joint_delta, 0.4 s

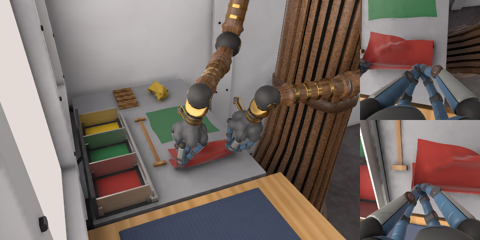R joints -9 14 -35 80 -4 -91 -85, 572 38 52, 15 -15 -98, -59 78 -21, 0, tips 0 -7 182, 12 1 183, -1 7 183, -15 3 180. L joints -17 -25 2 114 23 -76 50, 370 66 57, 12 -41 -91, -81 -57 15, 0, tips 0 10 181, 9 -1 183, -2 -9 181, -14 -3 180. Torso joints 605. Base. Camera 992 818 794, -39 -74 -54, -88 48 -2

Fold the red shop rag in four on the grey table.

R404608479320548508592500t500519490i473499484m501476486r521497487 L515513569444572483404500t500490495i483501492m502513493r512502494 B500500500
